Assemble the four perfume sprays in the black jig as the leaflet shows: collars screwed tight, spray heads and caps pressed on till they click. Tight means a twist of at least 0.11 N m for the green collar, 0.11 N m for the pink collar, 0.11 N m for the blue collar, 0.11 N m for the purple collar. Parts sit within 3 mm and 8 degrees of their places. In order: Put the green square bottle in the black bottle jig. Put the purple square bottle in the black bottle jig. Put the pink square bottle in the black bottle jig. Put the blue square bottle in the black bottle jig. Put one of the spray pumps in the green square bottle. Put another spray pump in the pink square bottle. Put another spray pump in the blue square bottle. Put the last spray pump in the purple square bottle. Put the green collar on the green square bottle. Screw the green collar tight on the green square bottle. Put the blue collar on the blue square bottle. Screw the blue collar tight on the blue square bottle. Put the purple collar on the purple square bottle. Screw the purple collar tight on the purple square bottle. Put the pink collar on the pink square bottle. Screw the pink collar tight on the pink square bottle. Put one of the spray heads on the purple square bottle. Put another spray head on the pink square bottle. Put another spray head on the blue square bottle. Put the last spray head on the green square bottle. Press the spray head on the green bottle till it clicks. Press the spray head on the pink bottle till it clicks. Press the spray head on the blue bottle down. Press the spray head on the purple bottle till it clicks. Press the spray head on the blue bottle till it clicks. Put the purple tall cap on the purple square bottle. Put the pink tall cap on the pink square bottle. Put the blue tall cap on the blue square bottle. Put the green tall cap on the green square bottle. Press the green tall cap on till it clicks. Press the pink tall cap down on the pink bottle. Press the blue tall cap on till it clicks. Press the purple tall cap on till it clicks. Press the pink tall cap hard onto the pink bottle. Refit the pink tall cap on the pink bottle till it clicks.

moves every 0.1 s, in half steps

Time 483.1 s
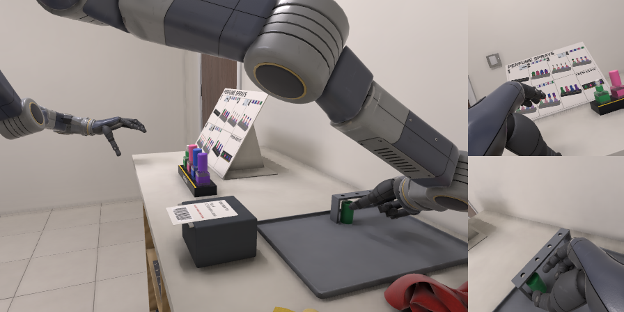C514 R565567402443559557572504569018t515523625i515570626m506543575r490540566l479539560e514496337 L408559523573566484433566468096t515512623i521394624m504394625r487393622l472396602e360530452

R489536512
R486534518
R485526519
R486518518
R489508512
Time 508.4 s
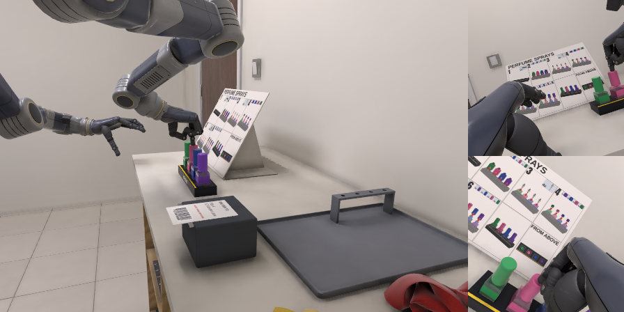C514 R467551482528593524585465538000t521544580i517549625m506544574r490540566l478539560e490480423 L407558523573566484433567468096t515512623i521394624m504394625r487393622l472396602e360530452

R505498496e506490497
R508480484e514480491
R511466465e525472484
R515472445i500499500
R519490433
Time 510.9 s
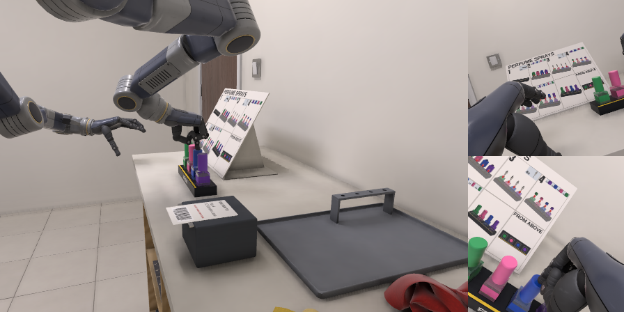C514 R472551468528593524585465539000t521544580i517548625m506544574r490540566l478539560e498479417 L407558523573566484433567468096t515512623i521394624m504394625r487393622l472396602e360530452

R501494494i500499500e504490497
R507478483e512480490
R511464467e521472482
R515472445i500501500
R520490436
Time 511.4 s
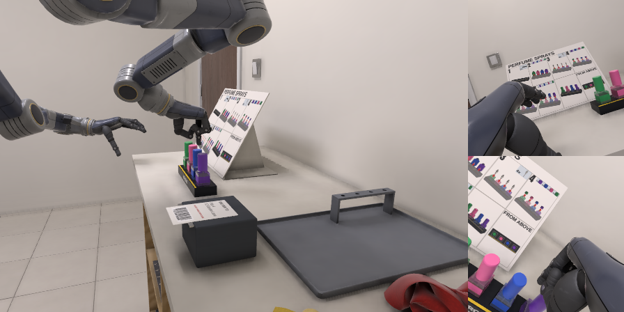C514 R475546460526594522586467539000t521544580i518546624m506544574r490540566l478539560e502474413 L408559523573566484433566468096t515512623i521394624m504394625r487393622l472396602e360531452

R518506448
R511516470
R505516487
R500512496
R499510497
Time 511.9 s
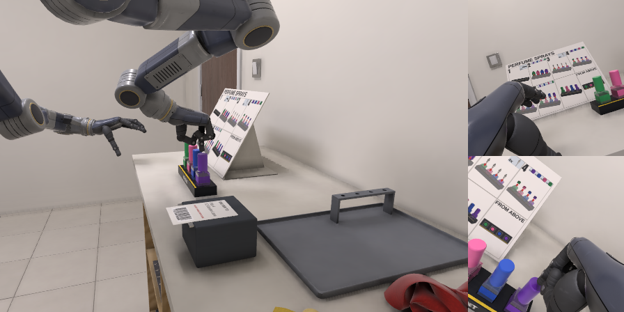C514 R478549455526594522586467539000t521544580i518545624m506544574r490540566l478539560e505476409 L408559524573566484433566467096t515512623i521394624m504394625r487393622l472396602e360531452

R497510496
R499510497e495504504
R501510498e495502504
R499510497e495504504
R499514497
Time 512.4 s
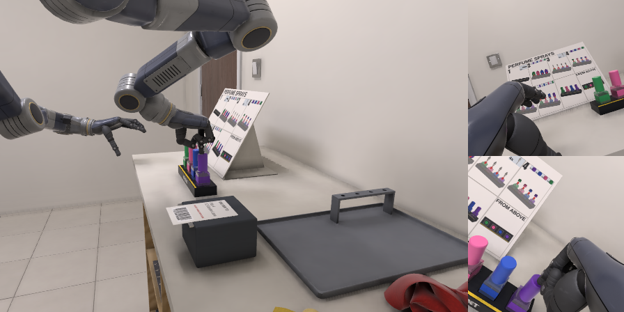C514 R477551454527594523586466539000t521544580i518546624m506544574r490540566l478539560e505476410 L408559523573566484433566468096t515512623i521394624m504394625r487393622l472396602e360530452

R499520497
R501526498
R501528498i499503501
hold
hold
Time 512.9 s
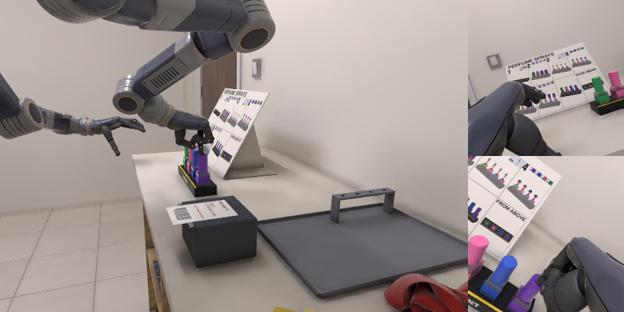C514 R477551454528593524585465539000t521544580i517547624m506544574r490540566l478539560e504477410 L407558523573566484433567468096t515512623i521394624m504394625r487393622l472396602e360530452

Ri499503501
R504528497
hold
R504526497i499504501
R504512497
R503494499
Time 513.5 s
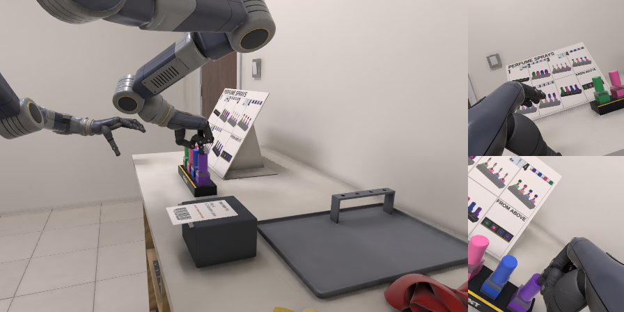C514 R477551454527593523585466539000t521544580i517548624m506544574r490540566l478539560e504477410 L407559523573566484433567468096t515512623i521394624m504394625r487393622l472396602e360530452

R500476509i499504501e499480502
R494466520e494478508
R482472543i500502501e483486520
R473488565e468498535
R471496577i500500501
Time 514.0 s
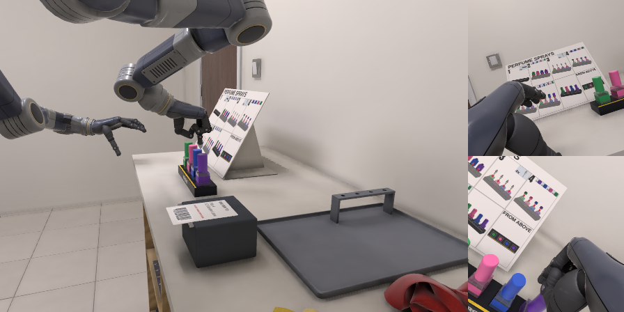C514 R474546464526594522586467539000t521544580i517549625m506544574r490540566l478539560e501474414 L408558523573566484433566468096t515512623i521394624m504394625r487393622l472396602e360530452

R472500578
R478500568
R482502552
R487506534e474504520
R491510518
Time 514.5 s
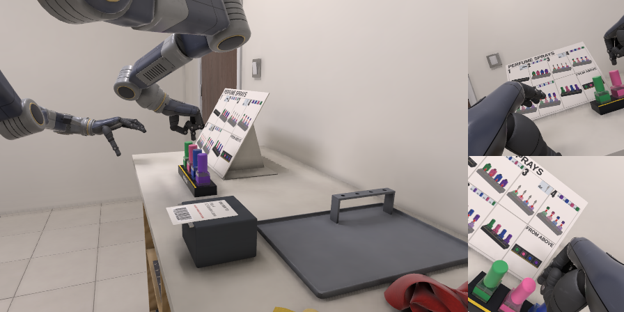C514 R468547481526594522586467539000t521544580i517547624m506544574r490540566l478539560e492476422 L408559523573566484433566468096t515512623i521394624m504394625r487393622l472396602e360530452

R496508507
R500504500
hold
hold
R501506498
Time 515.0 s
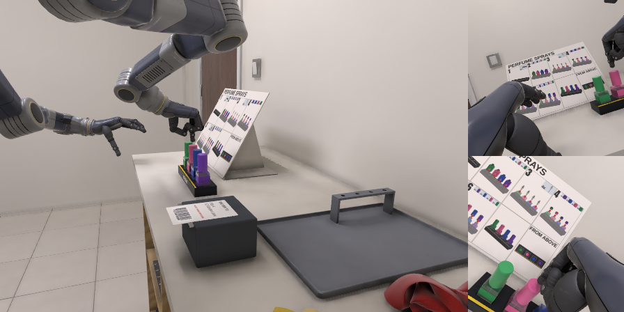C514 R468548482526594522586467539000t521544580i517547624m506544574r490540566l478539560e491477423 L408559523573566484433566467096t515512623i521394624m504394625r487393622l472396602e360530452

R501512498
R501512498
R501508498
R499508497
R499510497
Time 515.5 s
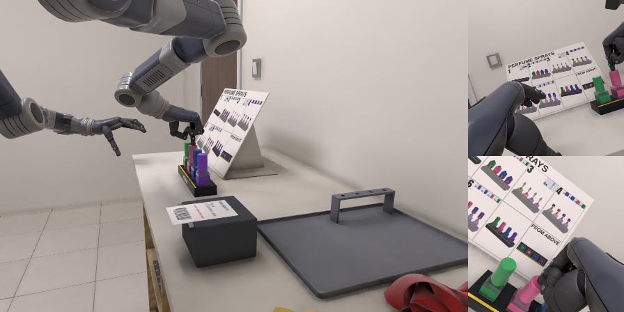C514 R468551482526594523586467539000t521544580i517547624m506544574r490540566l478539560e491479423 L408559523573566484433566468096t515512623i521394624m504394625r487393622l472396602e360530452

R499512497
R501518498
R503524499
R503528499
R503534499i500502501
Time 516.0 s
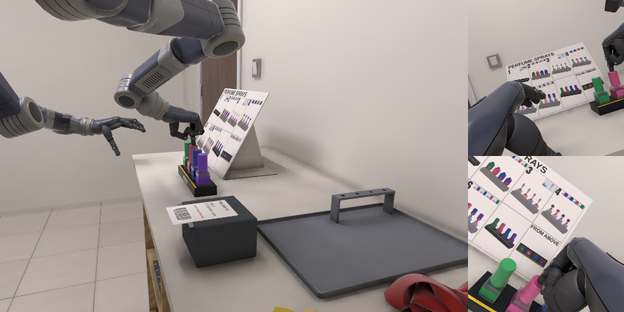C514 R468551482527593524585465538000t521544580i517548624m506544574r490540566l478539560e490480423 L407558523573566484433567468096t515512623i521394624m504394625r487393622l472396602e360530452

R501538498
R501540498
R503544499i499500500
Ri500499500
Ri500498499
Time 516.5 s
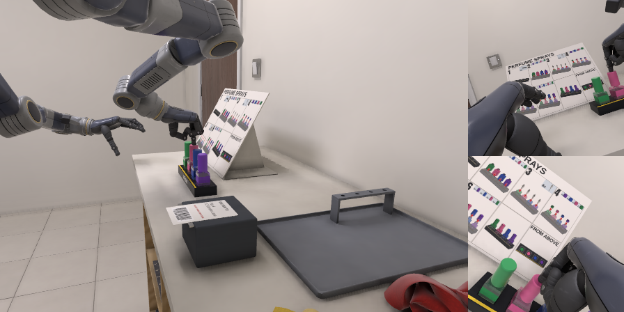C514 R468551482528593525585464538000t521544580i517550625m506544574r490540566l478539560e490480423 L407558523573566484433567468096t515512623i521394624m504394625r487393622l472396602e360529452

hold
hold
hold
hold
Ri500496499
R502544496
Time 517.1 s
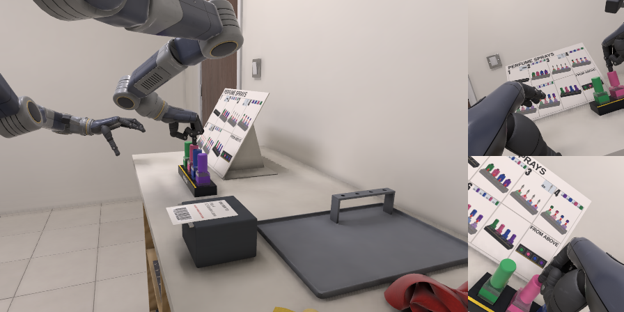C514 R468551482529593525585464538000t521544580i517550625m506544574r490540566l478539560e490480423 L407558523573566484433567468096t515512623i521394624m504394625r487393622l472396602e360530452

R500544496i501496499
Ri501494498
R500542496i501495498
R498542495
Ri501493498
R500544496i501492497
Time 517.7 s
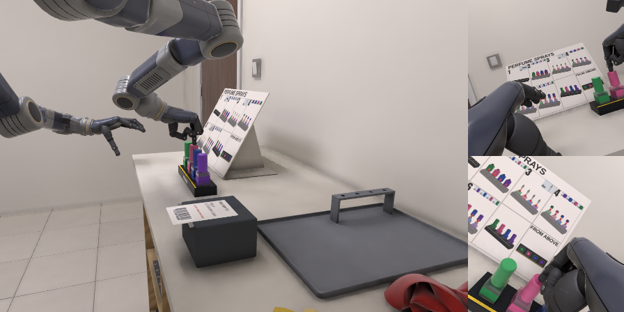C514 R468551482529593525585463538000t521544580i517552626m506544574r490540566l478539560e490480423 L407558523573566484433567468096t515512623i521394624m504394625r487393622l472396602e360530452

Ri502491497
Ri501493498
Ri501493498
Ri502490497
hold
R500542496i501492497
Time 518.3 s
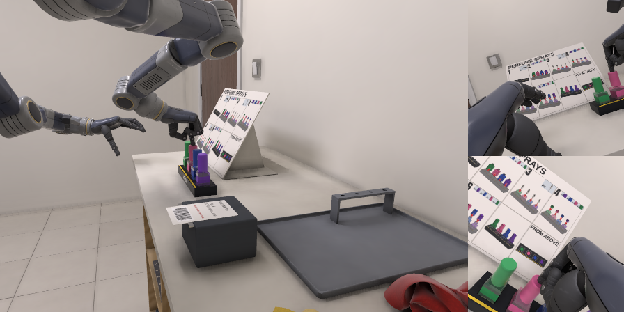C514 R468551482529593525585463538000t521544580i518547624m506544574r490540566l478539560e490481423 L407558523573566484433567468096t515512623i521394624m504394625r487393622l472396602e360530452

R497542494e494510503
Re494510503
R493542492
hold
R492542489
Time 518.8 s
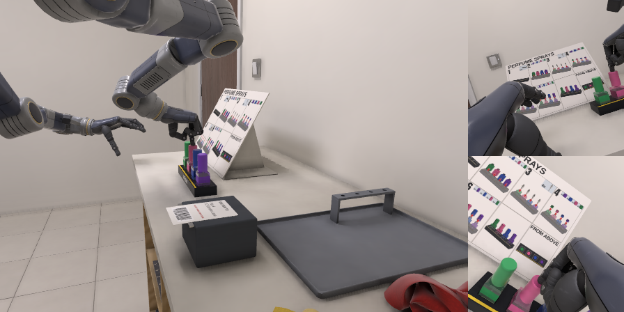C514 R468551482529593525585464538000t521544580i517547624m506544574r490540566l478539560e489480424 L407558523573566484433567468096t515512623i521394624m504394625r487393622l472396602e360530452

R492542489i501495498
R490542488
Ri501495498
hold
hold
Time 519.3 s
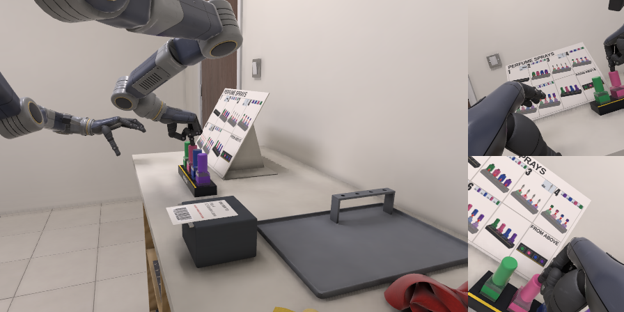C514 R467551482529592525585463538000t521544580i517550625m506544574r490540566l478539560e489480424 L407558523573566484433567468096t515512623i521394624m504394625r487393622l472396602e360530452

R494544490
R495548488
R497550485i501493497
R498552483i501492497
R499552486
R499552488i501491497
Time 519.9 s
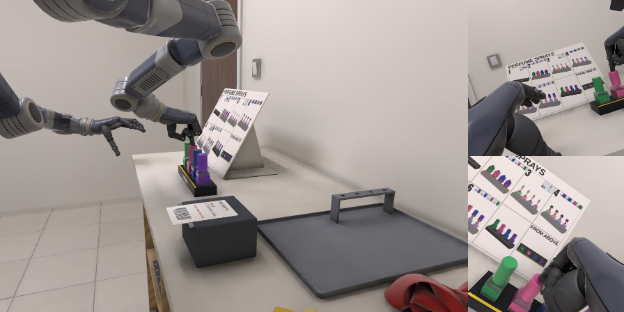C514 R467551482529592526585462538000t521544580i517550625m506544574r490540566l478539560e489480424 L407558523573566484433567468096t515512623i521394624m504394625r487393622l472396602e360530452

R497552492
R495552493i502490496
R496552491
R497552489i502486495
R498552487i503483493
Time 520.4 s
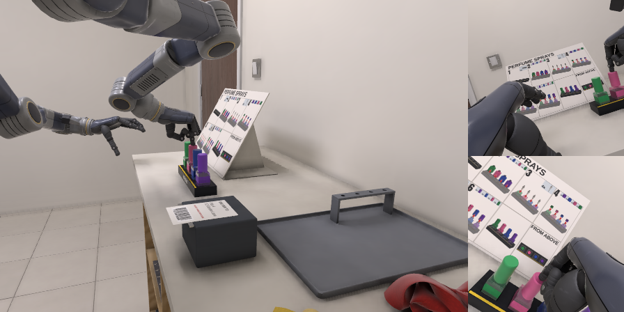C514 R466551482529592526585462538000t521544580i516555626m506544574r490540566l478539560e488481424 L407558523573566484433567468096t515512623i521394624m504394625r487393622l472396602e360530452

R501552485
R505552487i503480492
R504552493
Ri498483493
R499504506500500500500i494484492
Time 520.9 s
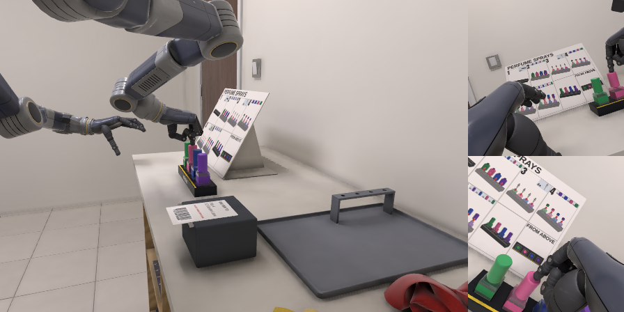C514 R467551480530592526585462536000t521544580i524550626m506544574r490540566l478539560e489481423 L408558522573566484433567468096t515512623i521394624m504394625r487393622l472396602e360530452

R500504504496500498500i496484492
Ri502486494
Ri500498500
hold
Ri501496498
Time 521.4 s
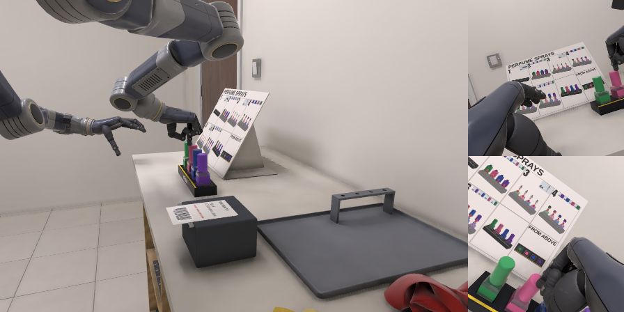C514 R467550481530592526585462537000t521543581i518540622m506544574r490540566l478539560e489481424 L407558523573566484433566468096t515512623i521394624m504394625r487393622l472396602e360531452

Ri500496498
R501504498i500498499
R500498496
R500490496i499500500
R501482498i499501500
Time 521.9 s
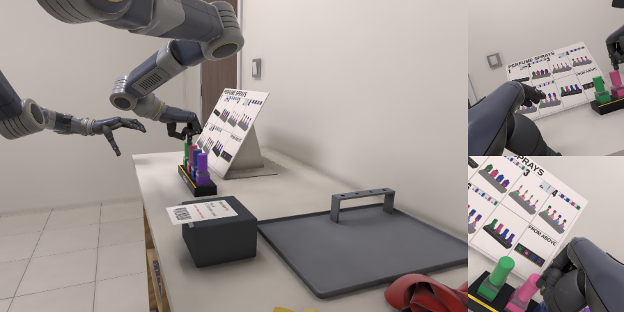C514 R467550481530592525585462537000t521544580i518541622m506544574r490540566l478539560e490480423 L408559524573566484433566467096t515512623i521394624m504394625r487393622l472396602e360530452

R501476498i499506502
R500476496i499504502
R500480496i499505502e499484502
R501486498
R500492500
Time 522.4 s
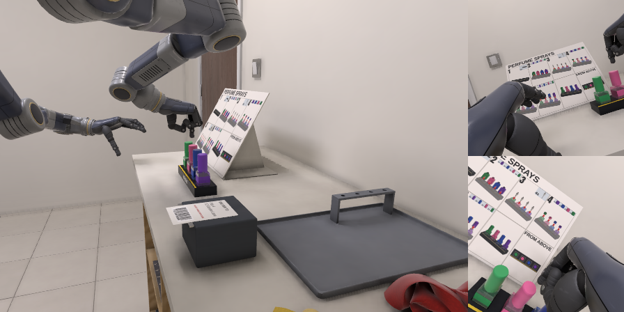C514 R467544481530592525585462537000t521544580i517547624m506544574r490540566l478539560e490476423 L408559523573566484433566468096t515512623i521394624m504394625r487393622l472396602e360530452

hold
hold
hold
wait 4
R505500507484508521500
R510502515470516541500
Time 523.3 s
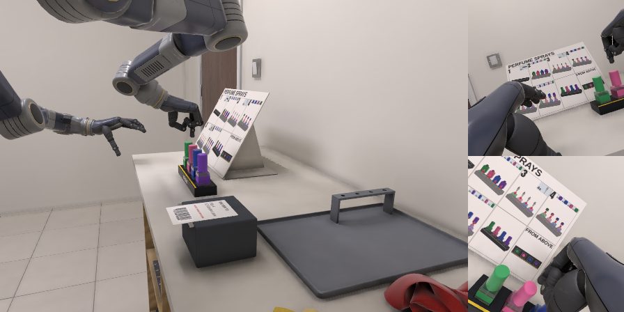C514 R468544482521596516590474536000t521544580i517547624m506544574r490540566l478539560e492476422 L407559523573566484433566468096t515512623i521394624m504394625r487393622l472396602e360530452

R510508515470516545500
R505516507475512539500e513512489
R504512502486506522500e505506496
R501504498
hold
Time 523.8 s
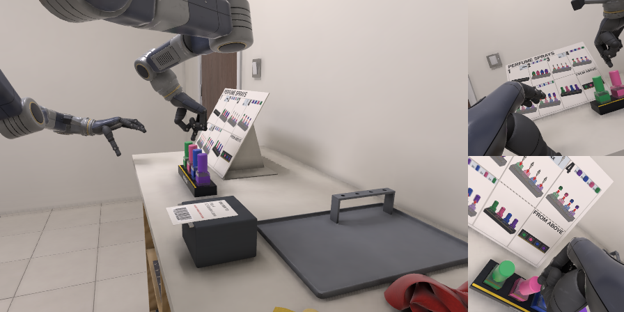C514 R468547483500600500595500531000t521544580i517547624m506544574r490540566l478539560e495478419 L408559523573566484433566468096t515512623i521394624m504394625r487393622l472396602e360530452

R500500496500500500500
Ri500501500
Rt500500508i499509503m500500504
Rt498491529i500528505m499503522
R499498497t495467542i502542503m499525542
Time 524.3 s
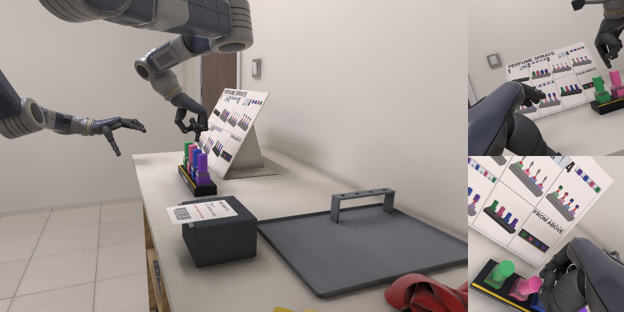C514 R468547483500600500595500531000t520541601i517567629m505544590r490540566l478539560e495478419 L408559523573566484433566467096t515512623i521394624m504394625r487393622l472396602e360530452

Rt495449533i504540499m500549543l501500500
Rt497456513i506531495m501556525
Rt499473500i505517496m501535507
Rt499489498m501518500
hold
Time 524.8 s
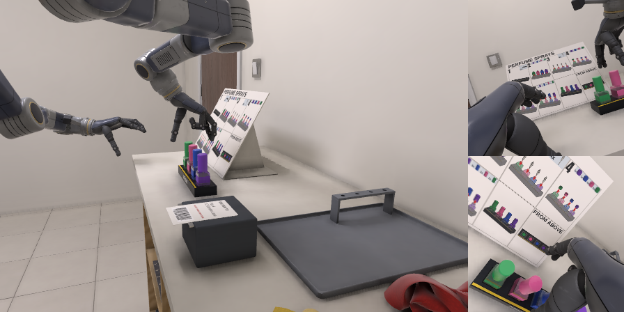C514 R468547483500600500595500531096t515488623i523605625m506605625r490540566l478539560e495478419 L408559523573566484433566468096t515512623i521394624m504394625r487393622l472396602e360530452

hold
Rt500501500i500499500m500499500
Rt500509501i500491501m500490500
R499500497t500514501i500487501m500488500
Rt500515501i500487500m500488500
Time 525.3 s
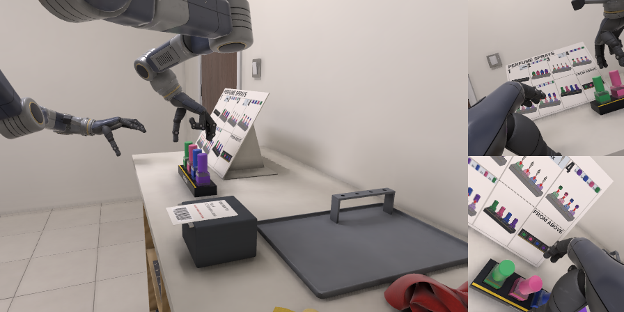C514 R468547483500600500595500531081t515499624i523594626m506596625r490540566l478539560e495478419 L408559523573566484433566468096t515512623i521394624m504394625r487393622l472396602e360530452

Rt500513500i500489500m500488500
Rt500513500i500488500m500488500
Rt500513500i500488500m500488500
Rt500510500i500489500m500488500
Rt500509499i500496500m500496499r500500499l500500499
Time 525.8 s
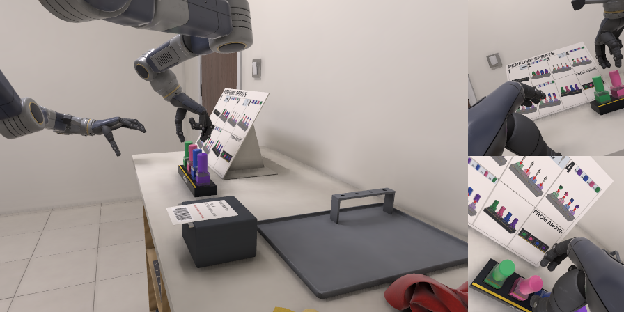C514 R468547483500600500595500531046t515517624i523577625m506579625r490540566l478539560e495478419 L408559523573566484433566468096t515512623i521394624m504394625r487393622l472396602e360530452

Rt500499500i500498500m500498500r500501500
Rt500505499i500496499m500496499
Rt501519496i499488498m500488498r500501498l501500498
Rt500503500i500498500m500499500r500499500l501500500
R502504496t500494501i501503501m500502501r500499501
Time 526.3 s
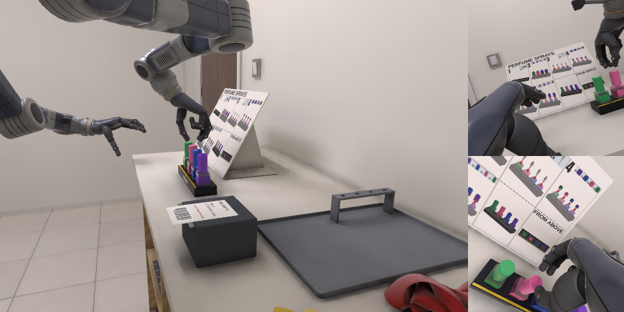C514 R468547483500600500595500531028t515528623i523570625m506571624r490540565l479539559e495478419 L408559523573566484433566468096t515512623i521394624m504394625r487393622l472396602e360530452

R502520496i501506501
R499536497498500499500l500500501
R498538499
R499530497
R499516497
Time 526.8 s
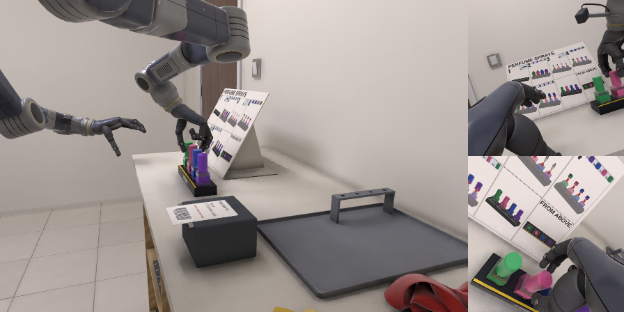C514 R468556483500600499595500531039t515520624i524574625m506574625r490540567l479539560e494483420 L408559524573566484433566467096t515512623i521394624m504394625r487393622l472396602e360530452

hold
hold
Rt500504500i500496500m500496500
Rt500508500i500492500m500492500
Rt501511498i499495499m500495499r500501498l500500499
Rt500501500i500498500m500498500r500500499l501500500
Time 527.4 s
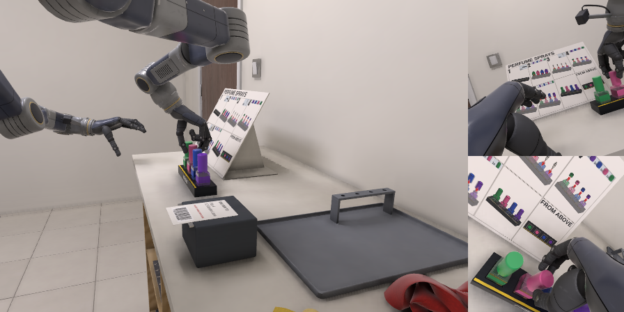C514 R468556483500600499595500531028t515525624i524568625m506568625r490540566l479539560e494483420 L408559523573566484433566468096t515512623i521394624m504394625r487393622l472396602e360530452

Rt500502500i500496500m500496500l501500500
Rt499500501i500497501r500500501
Rt500502500i500496500l499500500
Rt500507499i499496499m500497499
Rt502522493i498489496m499490496r500500497l500500498
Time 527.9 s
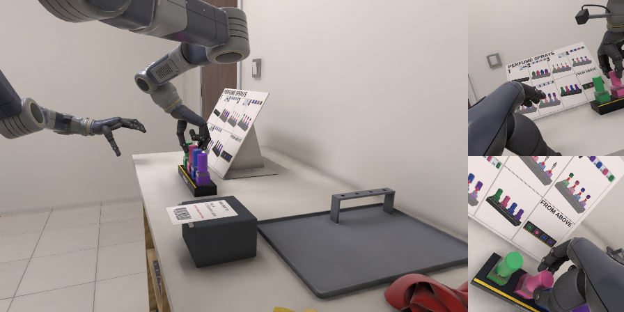C514 R468556483500600499595500531022t515528624i524564625m506564625r490540566l478539559e494483420 L408559523573566484433566468096t515512623i521394624m504394625r487393622l472396602e360530452

Rt504535485i498483493m499484492
Rt504531487i498485494m499486493r500500497l501501497
Rt503529488i498485495m500486494r500500497
Rt503526490m500487495r500500497l501501498
Rt502523492i498487496m500488496r500500497l500501498
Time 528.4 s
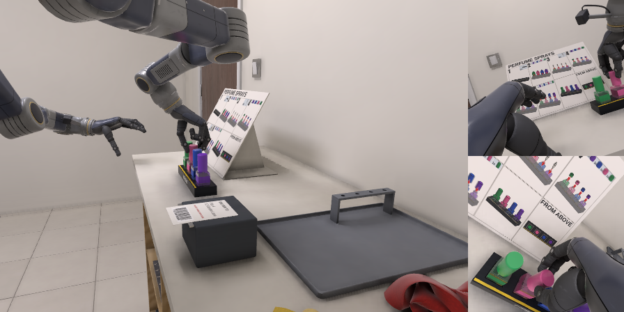C514 R468556483500600499595500531018t515531624i524564625m506563625r490540561l479540556e494483420 L408559523573566484433566468096t515512623i521394624m504394625r487393622l472396602e360530452

Rt502520493i498489497m500490496r500500497l500500498
Rt501517495i498491498m500492497l500500498
Rt501514496i498492498m500493497r500501497l500501498
Rt501510497i499494498m500495498l500501498
R501498498t501509497l500501498
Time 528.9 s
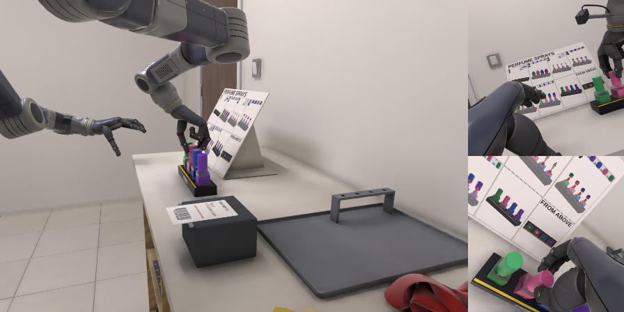C514 R468556483500600499595500531019t515529624i524564625m506563625r490541557l478541552e494483420 L408559523573566484433566467096t515512623i521394624m504394625r487393622l472396602e360530452

R501496498t501509498r499501499
R499492497t501512497
R500492496t502517495i499492498m500493497r500502499
Rt502518495m499492497
Rt502518495i498491498
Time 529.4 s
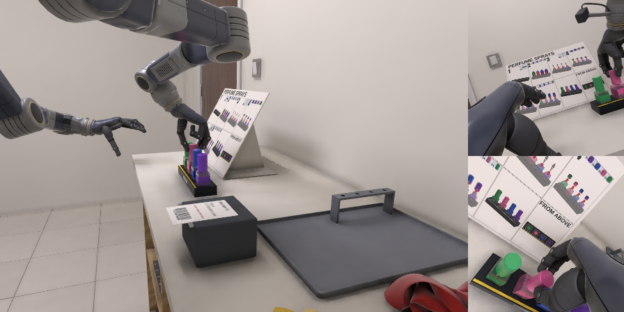C514 R468555483500600499595500531019t515530624i524564625m506563625r490543556l478542551e494483420 L408559523573566484433566468096t515512623i521394624m504394625r487393622l472396602e360530452

hold
Rt501515495m500492497
Rt501513496i499491497m500493497
Rt501511497i499493498m501494498
R499498497500508500500t501511497m500495498e491496509
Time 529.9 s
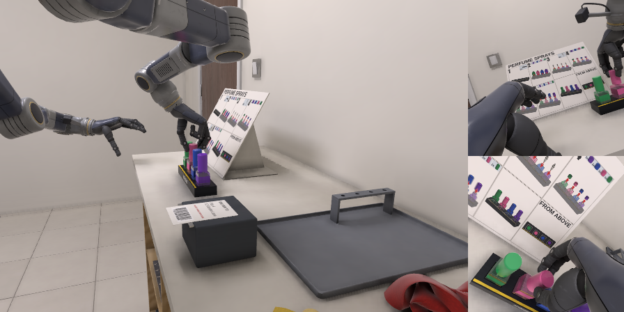C514 R468555483500600499595500530019t515529624i524563625m506563625r490543556l478542551e494483420 L408559523573566484433566468096t515512623i521394624m504394625r487393622l472396602e360530452

R499498497500518500500t501511497i499494498
R500498500500526500500
R500498500500528500500t501510497
R499498497500526500500t501511497
R500498496500522500500t503512497m500494498
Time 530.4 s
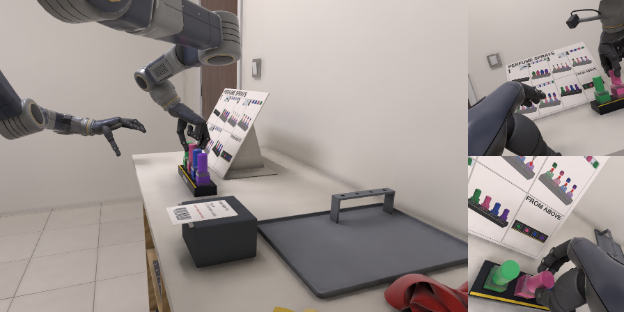C514 R468555483500600499600500508019t513529624i524563625m506563625r490543556l478542551e490484423 L408559523573566484433566467096t515512623i521394624m504394625r487393622l472396602e360530452

R502498496500514500500t504514496i499494498
R501498498m500493497
hold
Rt505514496
R499498497502496501500
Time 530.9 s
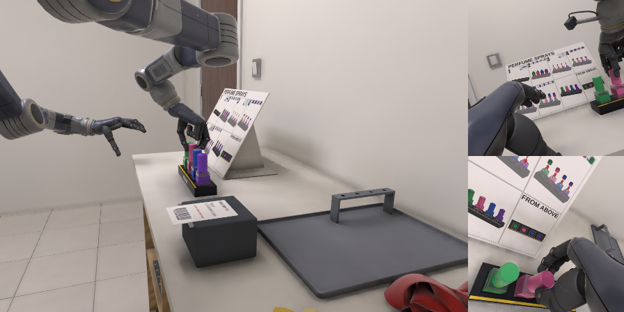C514 R468555483500600499600500504019t514529624i524563625m506563625r490543556l478542551e488485423 L408559523573566484433566468096t515512623i521394624m504394625r487393622l472396602e360530452

R499498497502482501500t505515496i499493498
R502498496500468500500t504516496e519486490
R502498496500468500500i498492498m500493498
R500498496500476500500
R499498497500486500500
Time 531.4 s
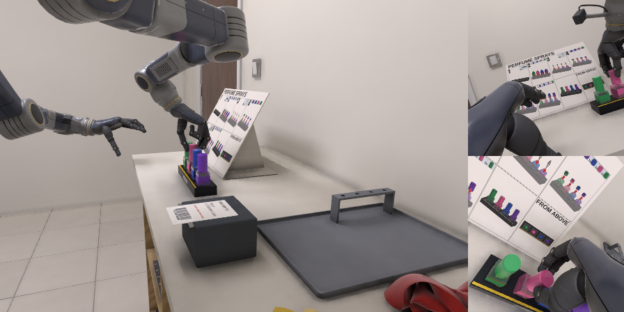C514 R468555483500600499597500526019t516530624i524564625m506563625r490543556l478542551e493482421 L408559523573566484433566468096t515512623i521394624m504394625r487393622l472396602e360531452

R502496501t501512497i499492498m500494498
Rt500511497i499493498m500495498
R498496499t500509497i499494498m500496498
Rt499508498m500497499
R497498496i499495499
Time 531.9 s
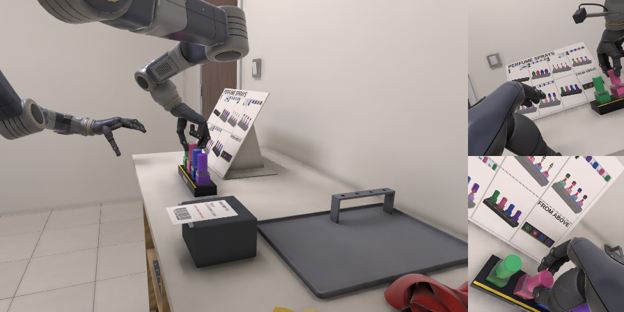C514 R468554483500600499596500528020t517528624i524564625m506563625r490543556l478542551e493482420 L408559523573566484433566468096t515512623i521394624m504394625r487393622l472396602e360531452

R498498495t500511497i499494498m500496498
R501496494t500512497i499493498
R502496496
Rt500513496
R500498500m500495498
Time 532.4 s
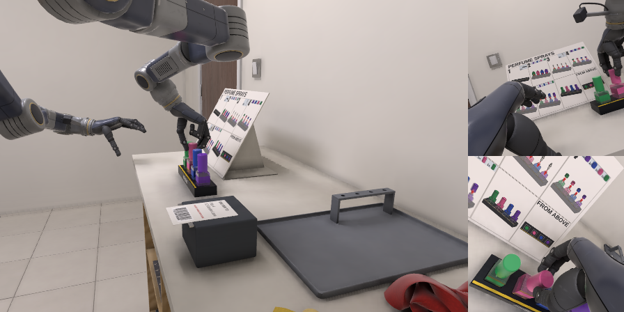C514 R468554483500600499596500528019t516529624i524564625m506563625r490543556l478542551e493482420 L408559523573566484433566468096t515512623i521394624m504394625r487393622l472396602e360531452

hold
Rt499514496i499492498
Rm500494498
hold
R499502497500506500500
R499506497500510500500
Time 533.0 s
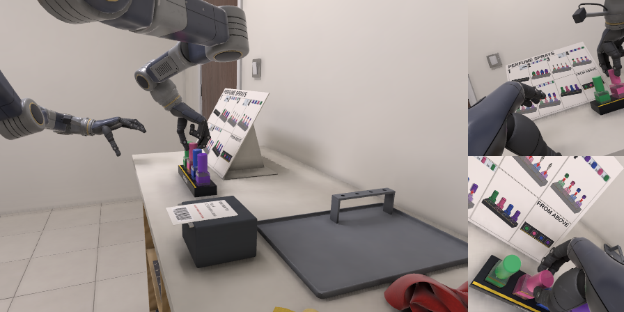C514 R468554483500600499596500526019t516529624i524564626m506563625r490543556l478542551e493482421 L408559523573566484433566468096t515512623i521394624m504394625r487393622l472396602e360531452

R499506497500508500500t500513497i499493498m500495498
R499506497
Rt500512497
Rt500511497i499494498
Rt501514496i498492498m500494498
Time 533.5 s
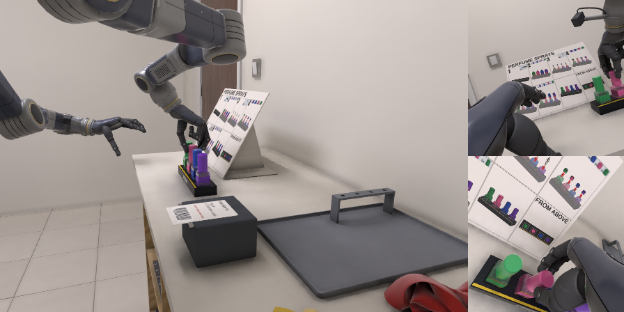C514 R468556483500600499597500523019t515529624i524563625m506563625r490543556l478542551e492484421 L408559523573566484433566468096t515512623i521394624m504394625r487393622l472396602e360531452

Rt503527489i497486495m500488495r499499501l500500501
R501500498t505540480i497479492m499481491
Rt505541479i497478491m499480490
Ri496477490m499479489r500501499l501500499
hold
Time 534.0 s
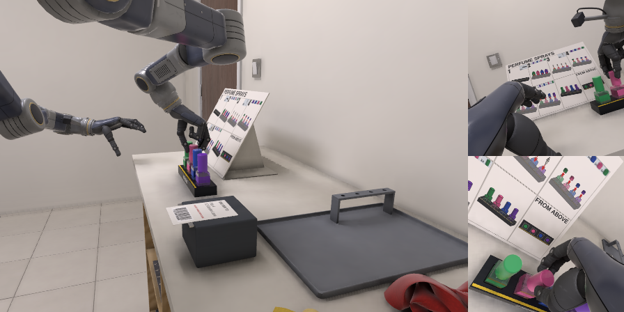C514 R468556483500600499597500523017t515531624i523563625m505563625r490543556l478542551e492484421 L408559523573566484433566468096t515512623i521394624m504394625r487393622l472396602e360531452

Rl500500499
R499504497
R499508497
R499512497
R500516496
